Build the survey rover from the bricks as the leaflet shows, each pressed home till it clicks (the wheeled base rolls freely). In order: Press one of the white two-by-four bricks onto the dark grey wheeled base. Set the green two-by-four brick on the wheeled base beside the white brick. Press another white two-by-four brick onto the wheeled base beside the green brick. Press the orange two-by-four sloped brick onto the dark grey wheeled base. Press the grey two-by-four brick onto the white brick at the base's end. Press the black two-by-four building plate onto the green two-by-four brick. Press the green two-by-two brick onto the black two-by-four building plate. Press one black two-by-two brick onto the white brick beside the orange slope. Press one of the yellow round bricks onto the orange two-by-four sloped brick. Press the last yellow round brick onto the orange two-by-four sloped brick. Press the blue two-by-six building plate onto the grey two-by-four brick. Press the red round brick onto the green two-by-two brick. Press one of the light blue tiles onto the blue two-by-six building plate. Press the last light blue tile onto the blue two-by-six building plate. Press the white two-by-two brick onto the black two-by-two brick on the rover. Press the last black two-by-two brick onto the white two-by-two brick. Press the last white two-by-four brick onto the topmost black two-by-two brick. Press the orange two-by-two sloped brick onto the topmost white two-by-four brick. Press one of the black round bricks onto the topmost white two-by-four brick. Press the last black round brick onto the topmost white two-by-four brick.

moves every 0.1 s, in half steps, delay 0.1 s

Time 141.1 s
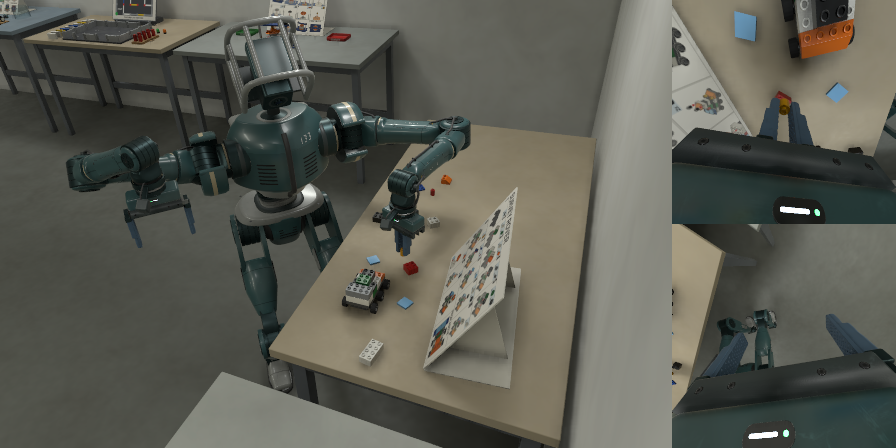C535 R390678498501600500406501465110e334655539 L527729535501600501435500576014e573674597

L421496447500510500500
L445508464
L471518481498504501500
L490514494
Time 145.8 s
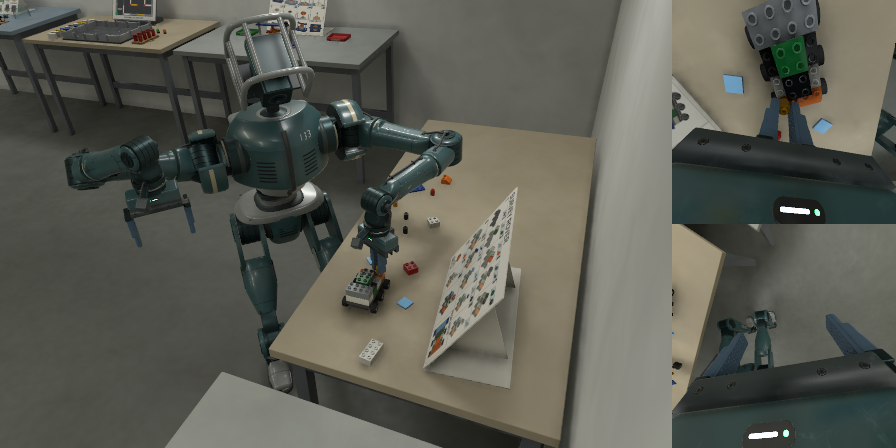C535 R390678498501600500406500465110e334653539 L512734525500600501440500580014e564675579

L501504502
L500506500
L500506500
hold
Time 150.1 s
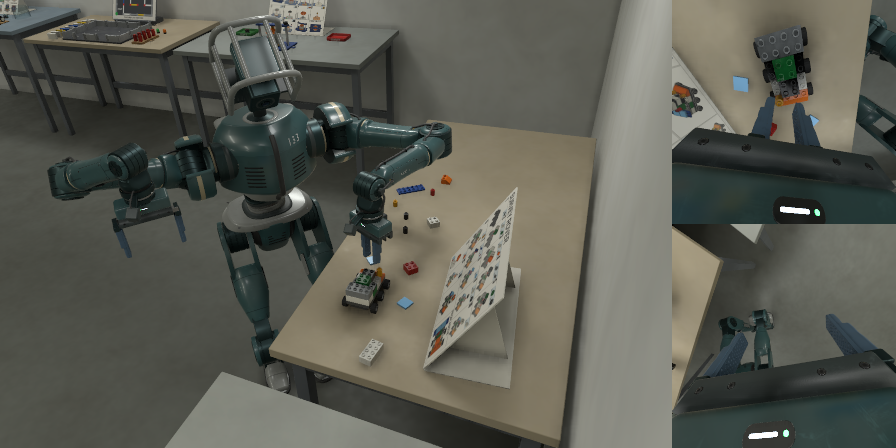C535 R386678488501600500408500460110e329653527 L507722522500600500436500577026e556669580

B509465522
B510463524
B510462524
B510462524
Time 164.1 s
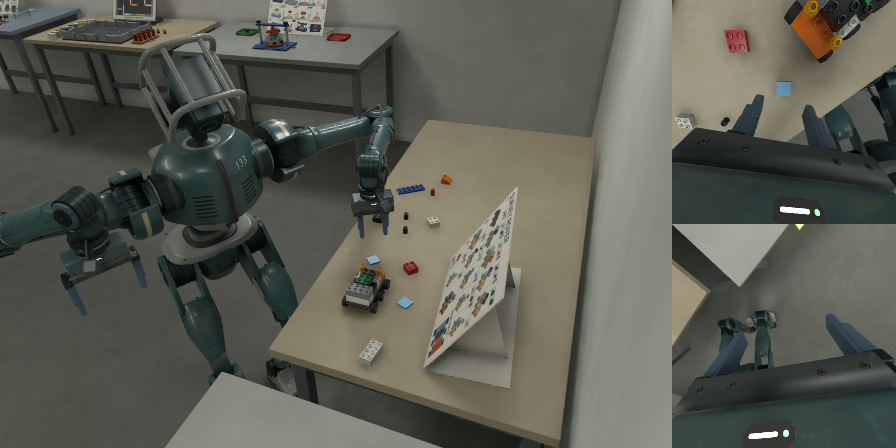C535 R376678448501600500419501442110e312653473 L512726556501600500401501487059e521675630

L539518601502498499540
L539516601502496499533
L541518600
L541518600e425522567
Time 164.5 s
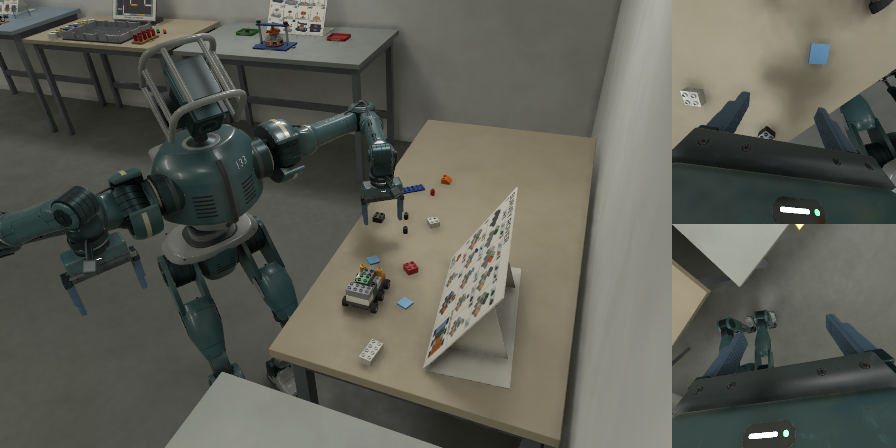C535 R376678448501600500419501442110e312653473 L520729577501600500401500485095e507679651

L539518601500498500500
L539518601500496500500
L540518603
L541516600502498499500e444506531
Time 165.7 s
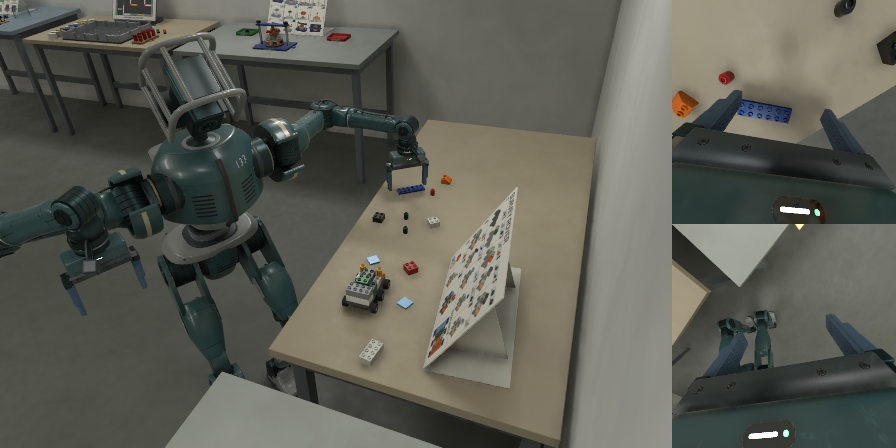C535 R376678448501600500419500442110e312653473 L545740641500600499402499480110e476685671

L514526533
L505516511
L503506501
hold
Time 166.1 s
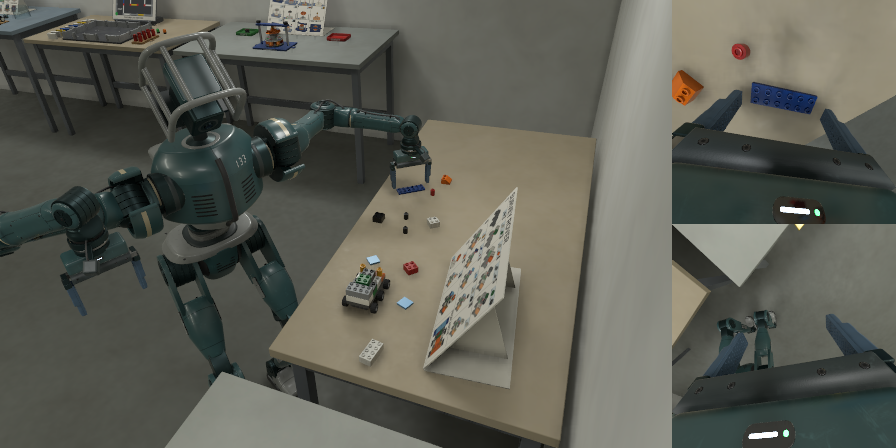C535 R376678448501600500419500442110e312653473 L548745650500600500402500479110e476685671

hold
L502510499500498500500
L502518499
L501522497
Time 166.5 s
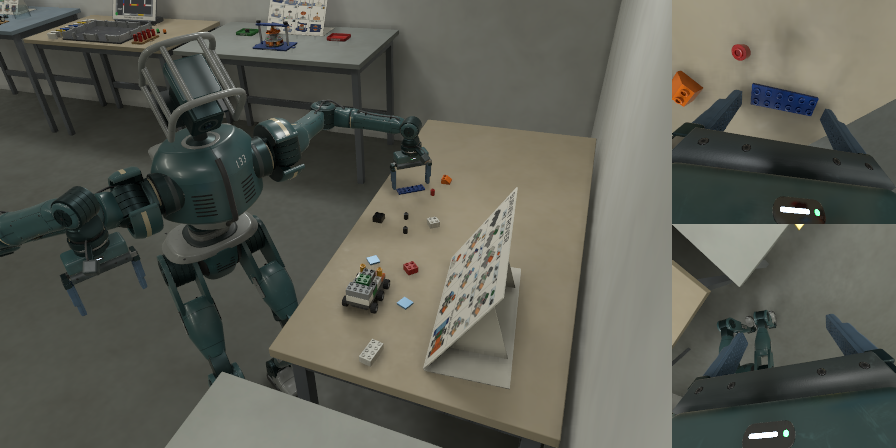C535 R376678448501600500419500442110e312653473 L548747650500600500402500478110e476685671

L501522497
L500518500
L500510500
hold
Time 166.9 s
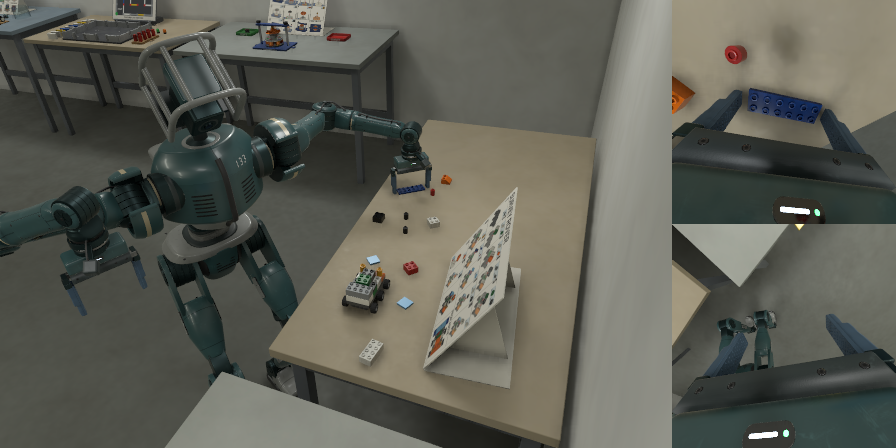C535 R376678448501600500419500442110e312653473 L548751650500600500402500478110e477686671

hold
L500500500500500500460
L500500500499500498460
L500500500499500498460
L500502500500500500460
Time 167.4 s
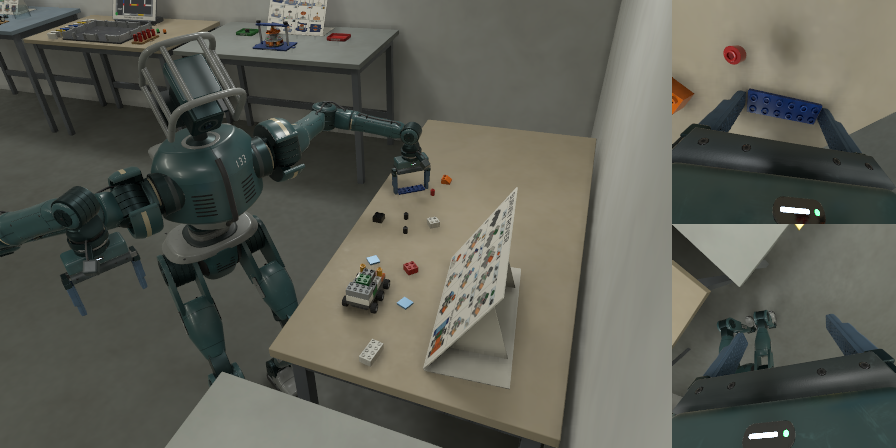C535 R376678448501600500419500442110e312653473 L548751650500600500402500478097e477686671

L500502500500500500490
L500502500500500500490
L500502500500500500490
hold
hold
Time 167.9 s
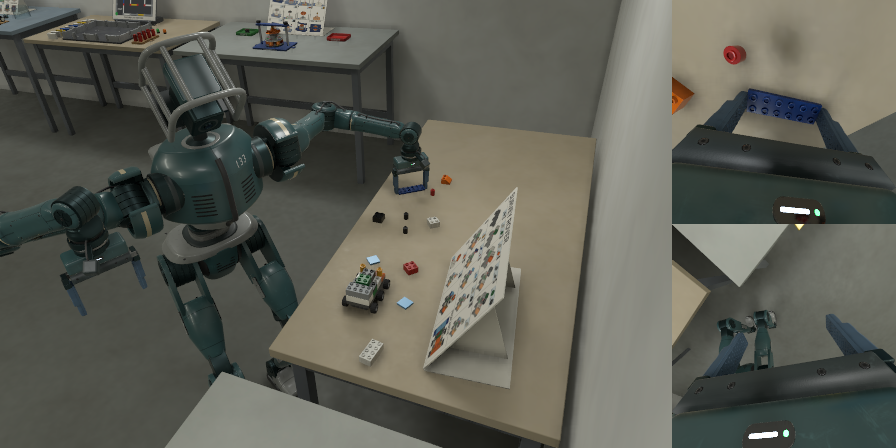C535 R376678448501600500419500442110e312653473 L548751650500600500402500478095e477686671

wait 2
L500488496
L497474488
L486466460500504500500e495500503
L475468430500510500500
L467474407500512500500
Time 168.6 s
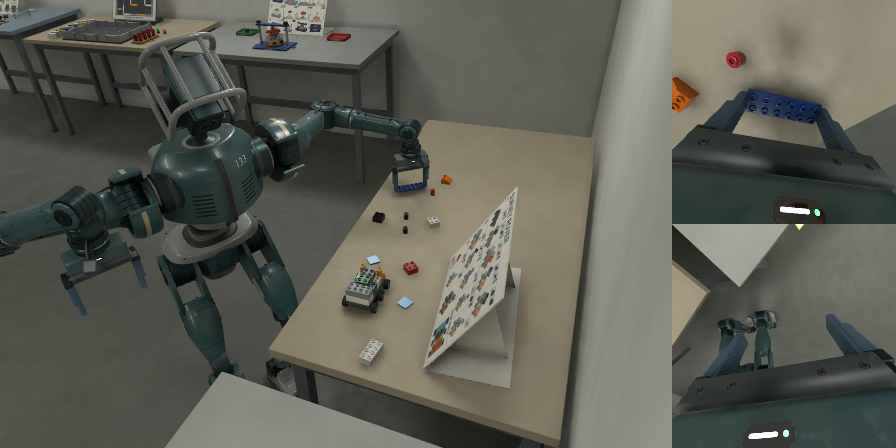C535 R376678448501600500419500442110e312653473 L547747646500600500402500479095e476685671

L463482398501514502500
L463486396498514501500e523500491
L465486395498514501500e530504488
L463486396498512501500e542500480
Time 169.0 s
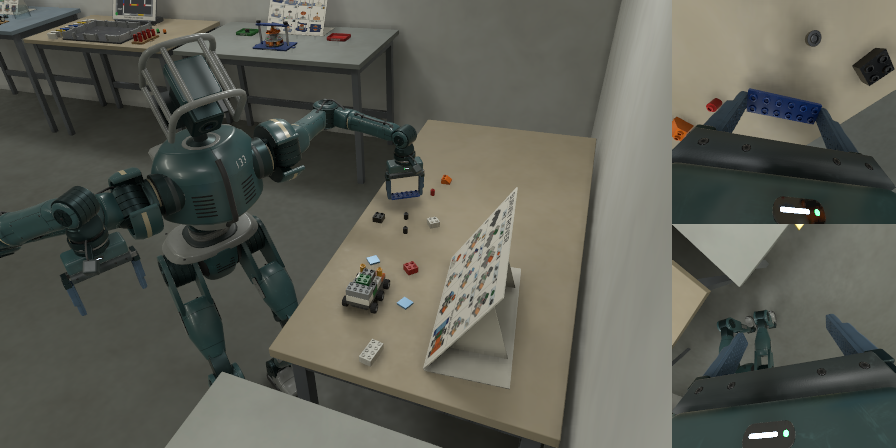C535 R376678448501600500419500442110e312653473 L541742629501600501401501488095e479684670

L462484396499512503500e549494477
L462486396499514503500e555494471
L463486396500514500500e562492464
L463486396500514500500e569490454
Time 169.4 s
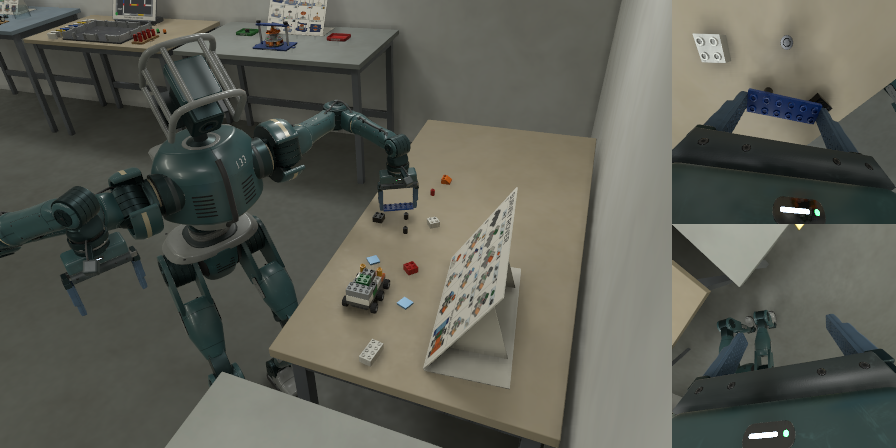C535 R376678448501600500419500442110e312653473 L532739604500600500400500498095e489683665

L462484396498514501500e570488447
L463486398498512501500
L463486396500512500500
L464486397500514500500
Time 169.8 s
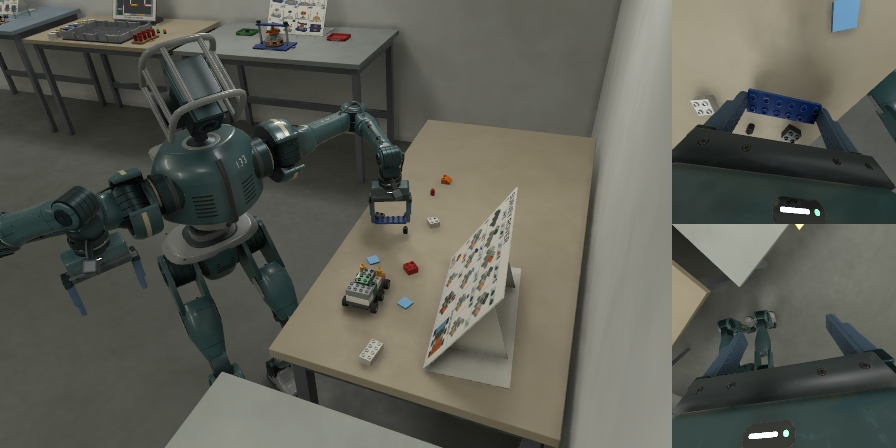C535 R376678448501600500419500442110e312653473 L525736584500600500400500507095e504681654

L462484396498514501500
L462484396498514501500
L463486396498514501500
L466486397500512500500e544474388
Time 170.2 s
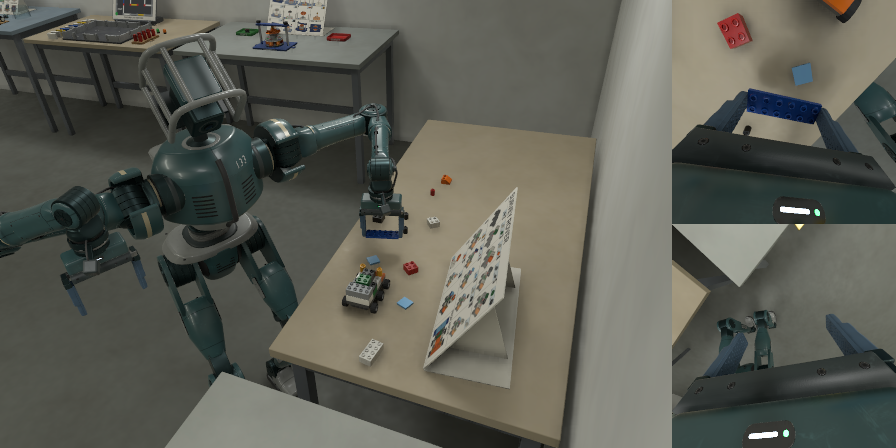C535 R376678448501600500419500442110e312653473 L516733560500600501402500518095e519676635

L464486397500512500500e534472386
L463484396500514500500e525476386
L463486398500514500500e515480387
L464486397498514501500e505480389
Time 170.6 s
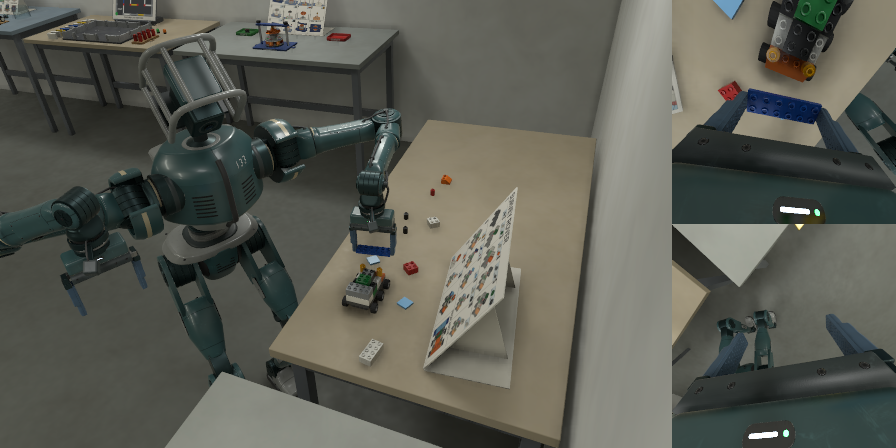C535 R376678448501600500419500442110e312653473 L509730538500600501404500527095e526671610

L464486397498514501500
L465488399497512499500
L469496411499510498500
L478508440500508500500
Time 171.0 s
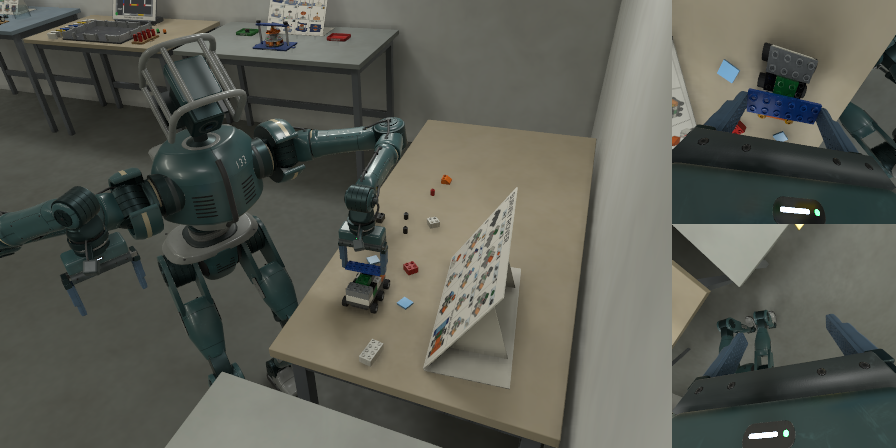C535 R376678448501600500419500442110e312653473 L501727516500600501407500537095e526667586

L489518468
L497516488
hold
hold
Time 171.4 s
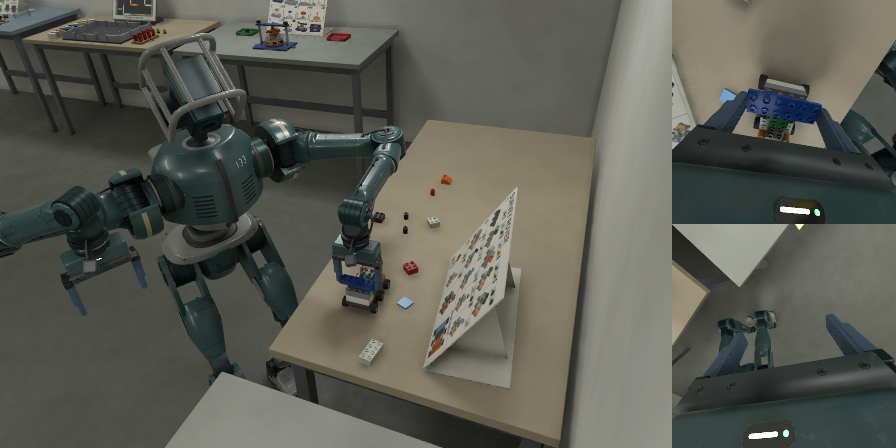C535 R376678448501600500419500442110e312653473 L498730507500600501408500540095e524669577

hold
L500504500
L500508500
L500510500
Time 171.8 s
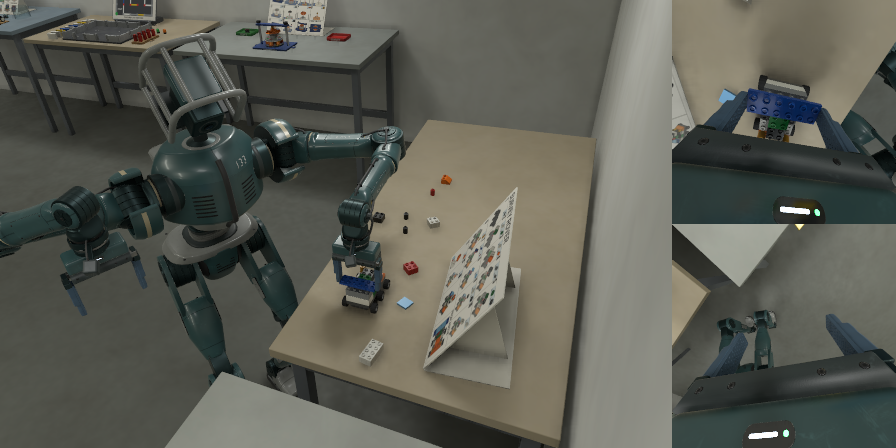C535 R376678448501600500419500442110e312653473 L498730507500600501408500540095e524669577

L501508502
L501506502
L501506502
hold
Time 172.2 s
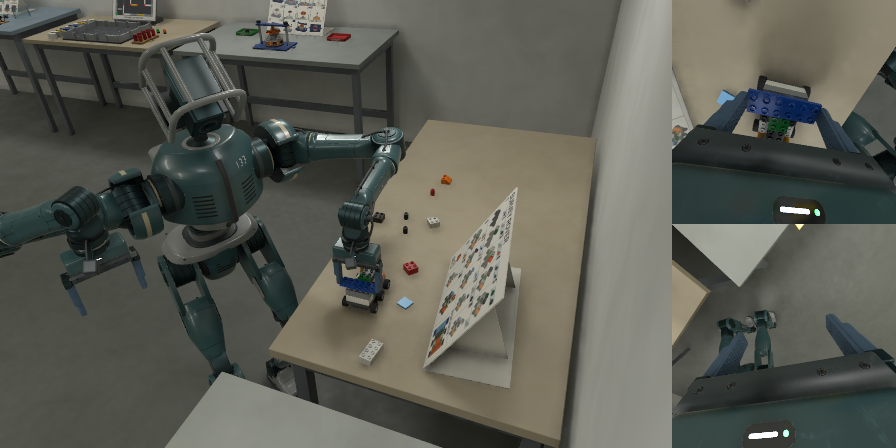C535 R376678448501600500419500442110e312653473 L498732507500600501408500540095e524669577

L500504500
L500504500
L500506500
L500504500500502500500
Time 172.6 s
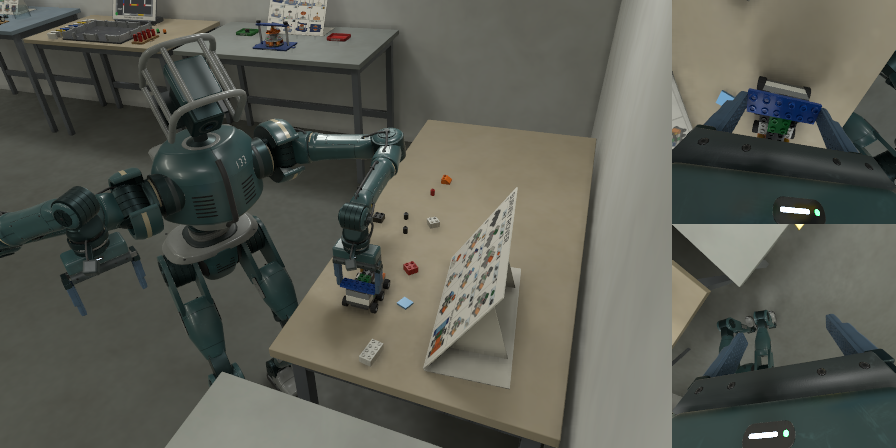C535 R376678448501600500419500442110e312653473 L498733507500600501408500540095e524670577

hold
L500504500500500500500
hold
hold
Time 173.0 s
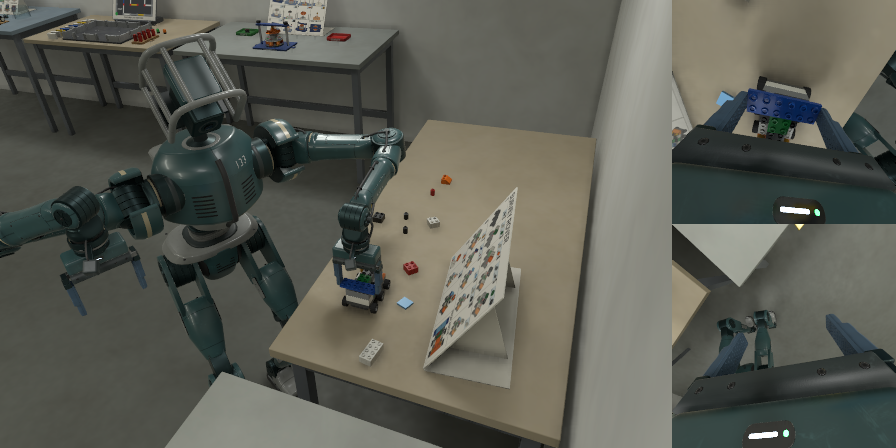C535 R376678448501600500419500442110e312653473 L498733507500600500408500540095e524670577

L501508502
L501514502
L501522502500500500500
L501530502
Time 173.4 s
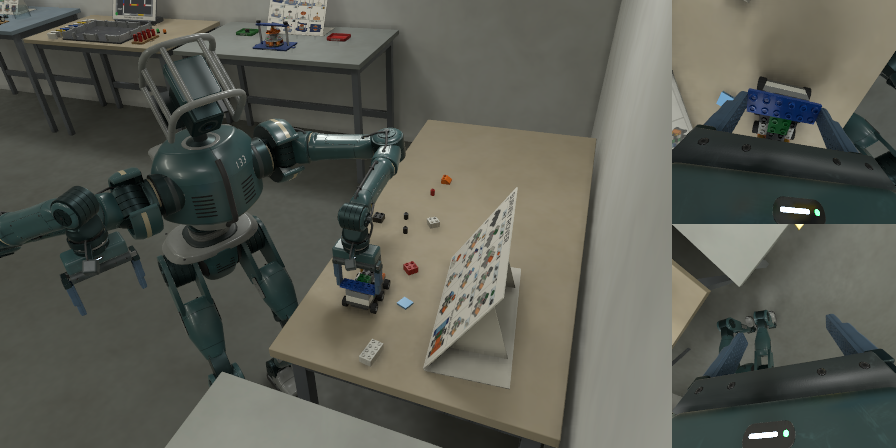C535 R376678448501600500419500442110e312653473 L498733507500600500408500540095e524670577

L502530504502500499500
hold
L502516504e499498498
L502508504
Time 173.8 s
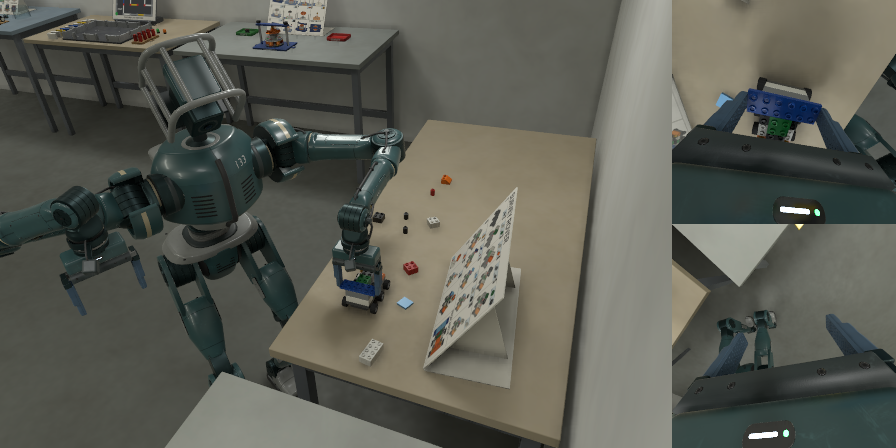C535 R376678448501600500419500442110e312653473 L498734507500600499408501540095e524671577

L501504502
L501500502
hold
hold
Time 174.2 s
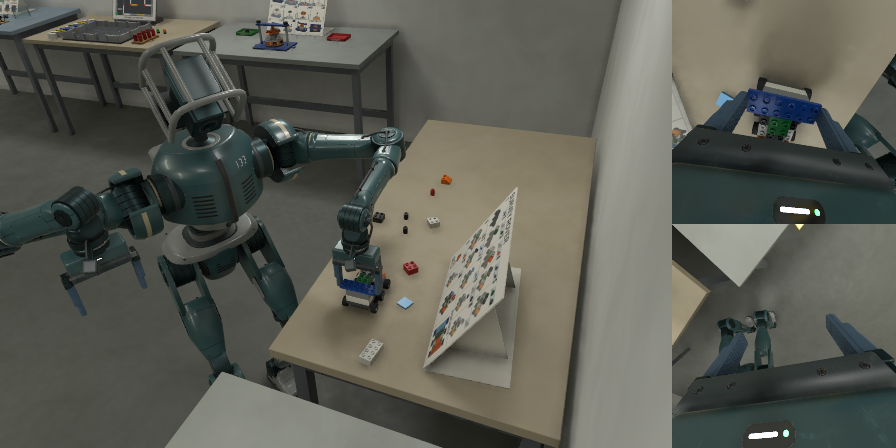C535 R376678448501600500419500442110e312653473 L498734507501600500408501540095e524670577

L500500500500500500512
hold
hold
hold
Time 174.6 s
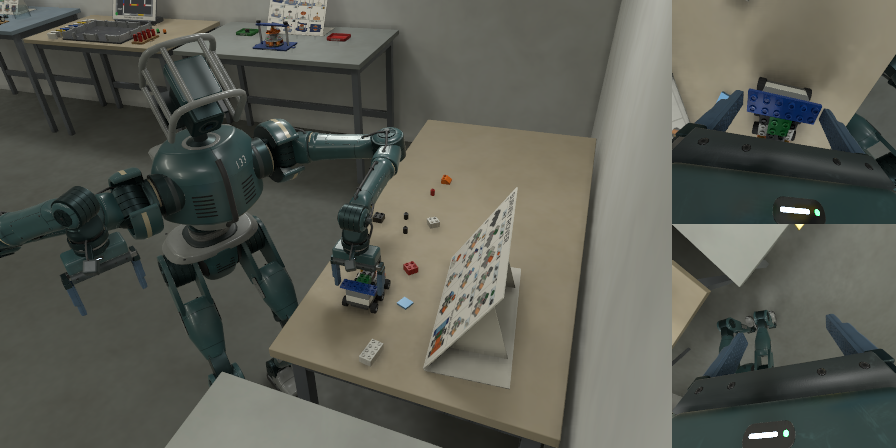C535 R376678448501600500419500442110e312653473 L498733507501600500408501540107e524670577

L500498500
L500486500
L502468504
L509450520
L520442542500502500500
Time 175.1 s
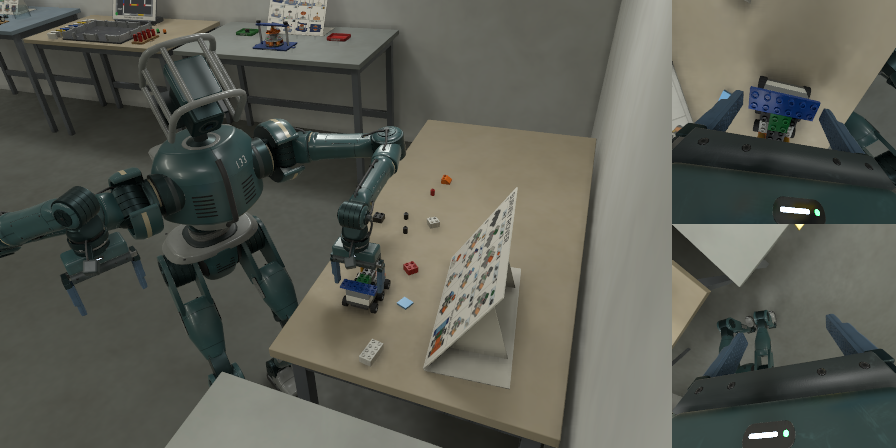C535 R376678448501600500419500442110e312653473 L498730508501600500408501540107e524669578

L535464568501504502500
L547496589501504502460
L552512599500504500460e508512609
L550514600500504500460e500514611
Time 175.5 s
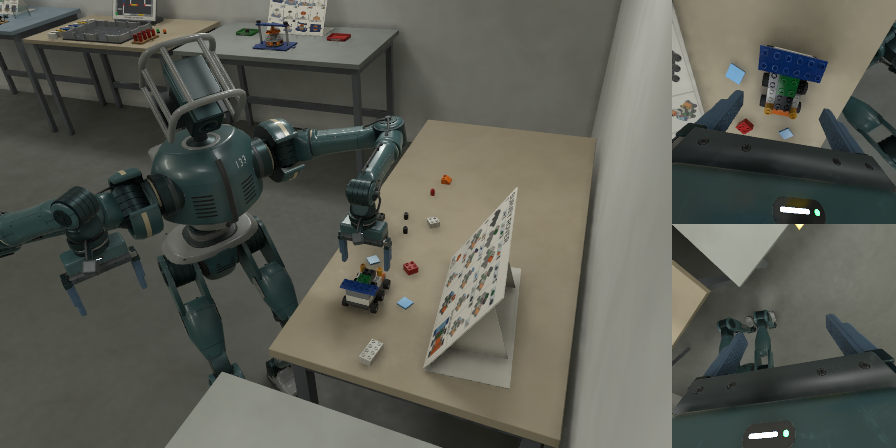C535 R376678448501600500419501442110e312653473 L505723521500600500409500542102e527667593

L550512600500504500460e491518611
L552514599503504501460e484522610
L553514601502504499460e474522608
L553514601502504499464
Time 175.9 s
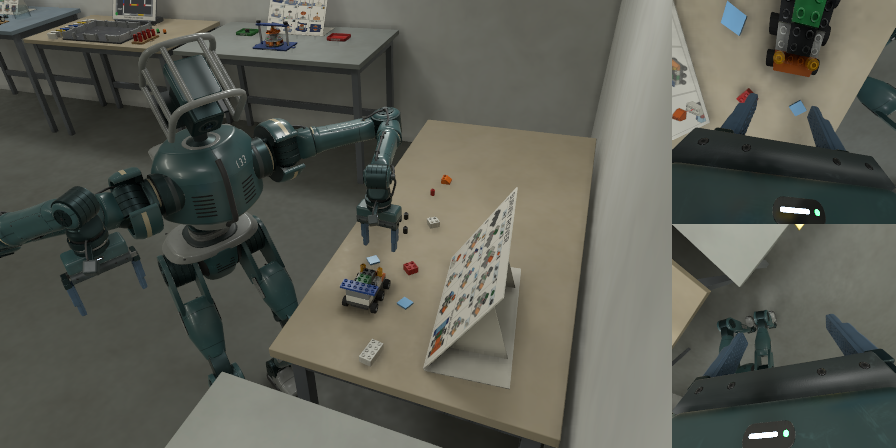C535 R376678448501600500419501442110e312653473 L516726542500600500411500545067e525671617

L550514600500504500500
L552514599
L552514599502504499500
L552512599502504499500
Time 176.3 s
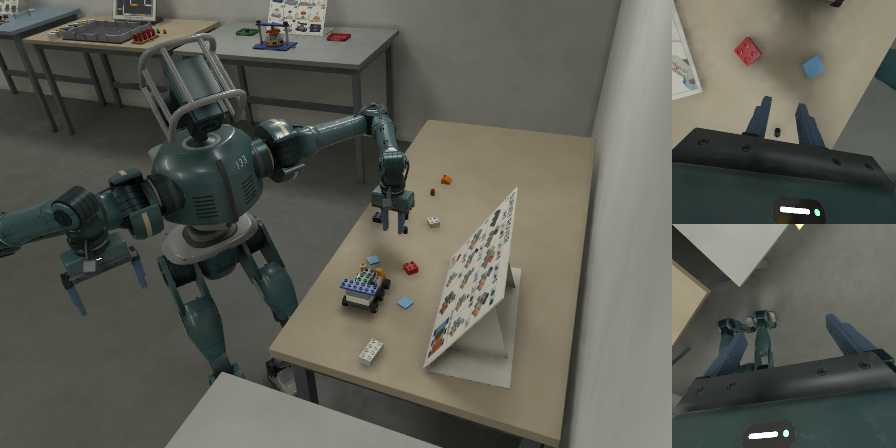C535 R376678448501600500419500442110e312653473 L526729563500600499412500547031e517677638

L552514599500504500500
L553514601500504500500
L553514601502504499500e449518551
L552514599502504499500e454516542
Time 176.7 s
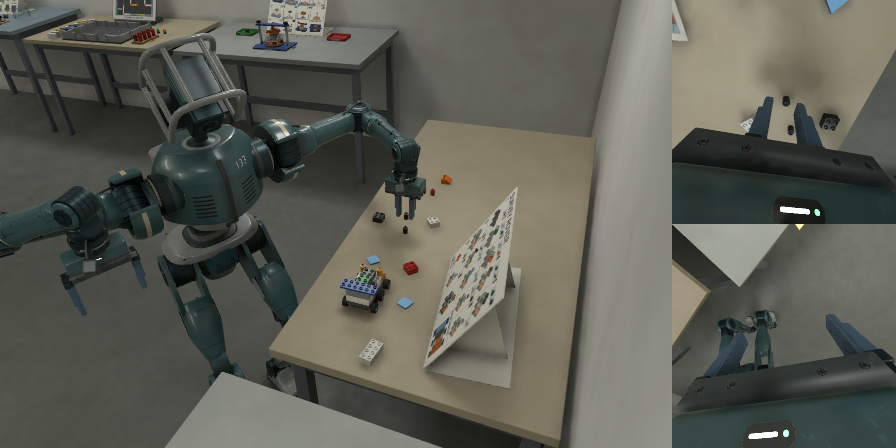C535 R376678448501600500419501442110e312653473 L537732585500600499413500550031e505680653

L552514599502504499500e460516532
L552514599502504499500
L552514599502504499500
L552512599502504499500
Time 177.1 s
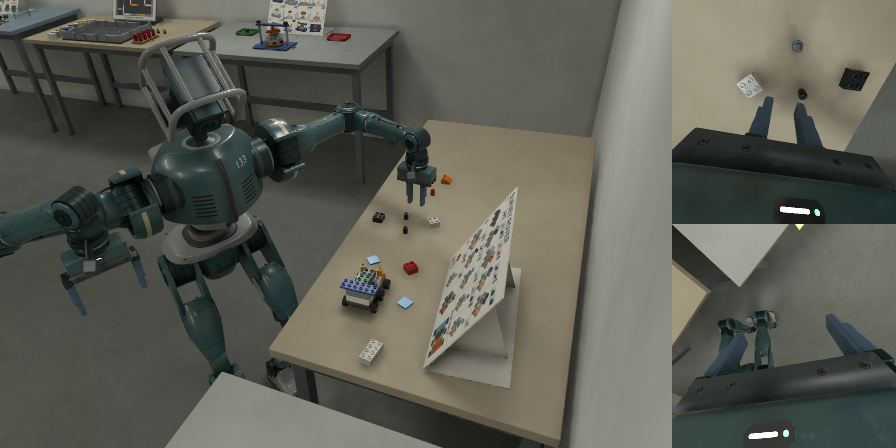C535 R376678448501600500419500442110e312653473 L548735606500600500415500552031e496683660

L553512601500504500500
L552514599499504498500e490502507
L551516598501504497500e496506502
L546518587502504499500e503506496
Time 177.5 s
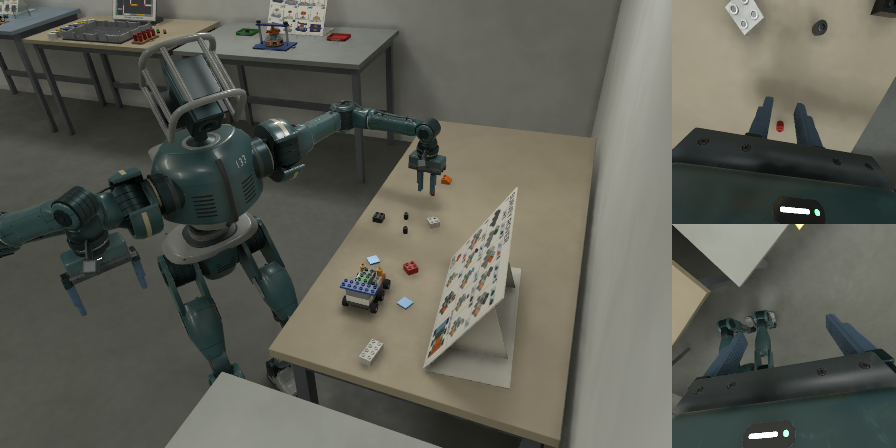C535 R376678448501600500419500442110e312653473 L559737627499600499416500555031e493683663

L532522558
L516524530
L507516510
hold
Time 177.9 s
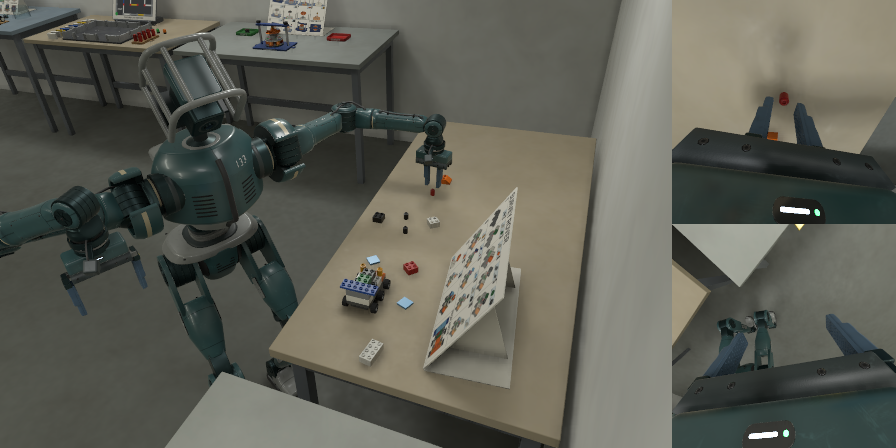C535 R376678448501600500419500442110e312653473 L566742640499600499417500556031e494684662

hold
hold
L499514498
L497528499501500497500
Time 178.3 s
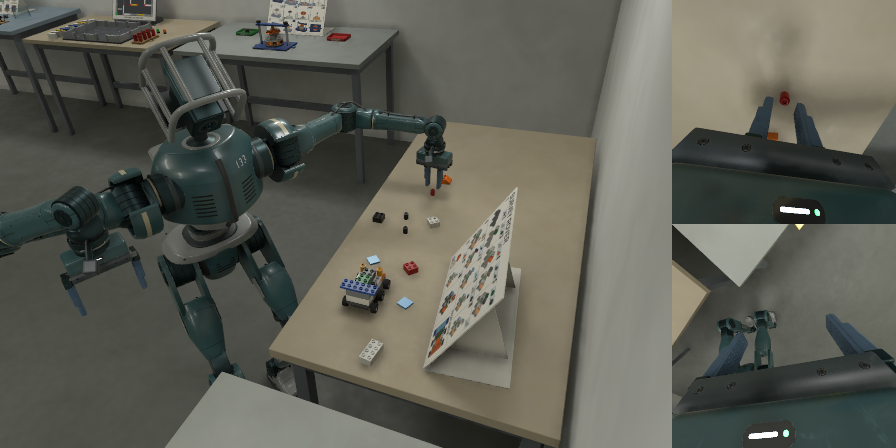C535 R376678448501600500419500442110e312653473 L566743641500600500417500556031e494684662

L499532498
L500526500
L500516500
hold
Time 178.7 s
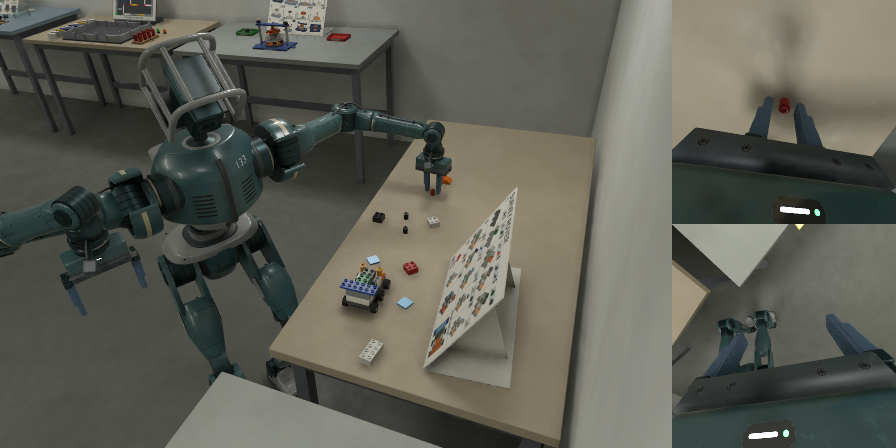C535 R376678448501600500419500442110e312653473 L566748640501600500417500556031e494684662

hold
L500498500500500500470
hold
L500500500
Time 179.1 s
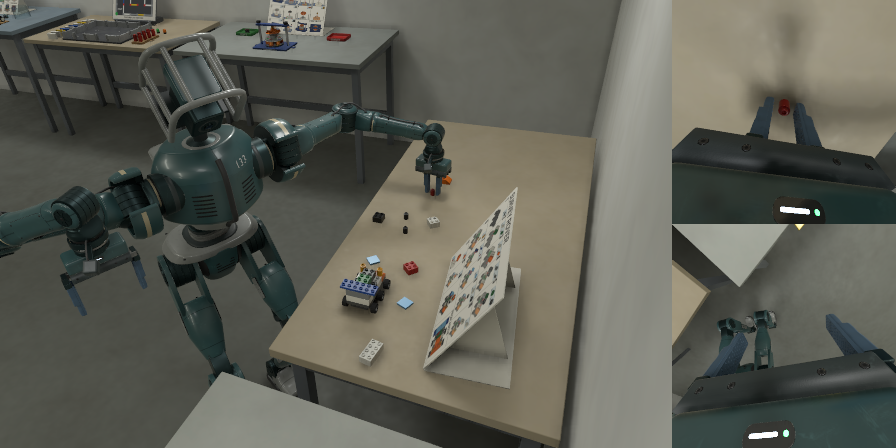C535 R376678448501600500419500442110e312653473 L566749640501600500417501556024e494684662

hold
hold
hold
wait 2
L498486496
